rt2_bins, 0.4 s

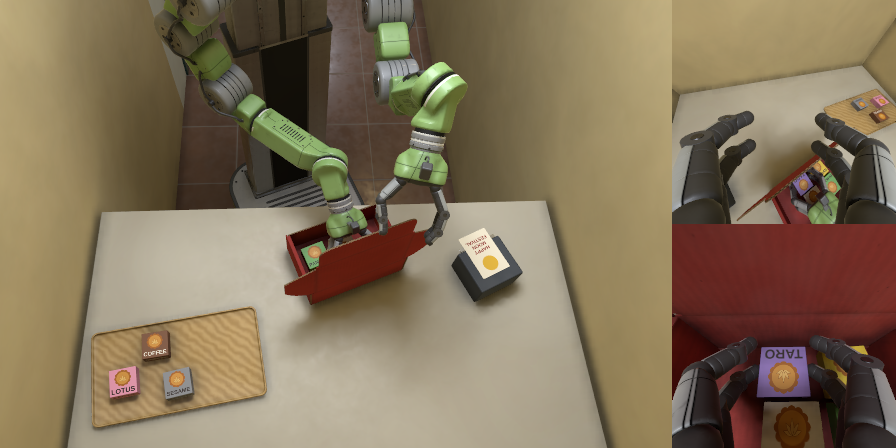R 530 -41 45, 75 0 -66, 0 -100 0, 58, tips 18 -37 147, 18 37 147, -18 34 146, -18 -36 146. L 612 -12 389, 63 -44 -64, -57 -82 0, 68, tips 18 42 147, 18 -42 147, -18 -42 147, -18 42 147. Base. Camera 934 -337 1288, -38 21 -90, 39 92 5

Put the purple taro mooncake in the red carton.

0 128 125 128 128 128 128 128 128 128 128 128 128 128 128 131 129 128 125 128 128 128 128 128 128 128 117 128 128 128 128 128 128 128 128 128 128 128 128 128 128 128
